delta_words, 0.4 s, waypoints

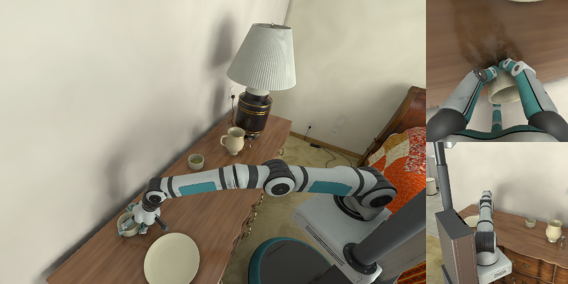R -250 781 415, -38 93 -1, -93 -38 -3, 96, tips 0 -9 149, 19 -7 150, 47 65 148, -46 64 148, -19 -6 149. Camera 803, 4 62 79, 100 -7 0

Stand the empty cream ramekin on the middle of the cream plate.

R right 20 up 40 near 10 tipaway 0 close 14t500505498i495500499m495493502r504495501l503502499
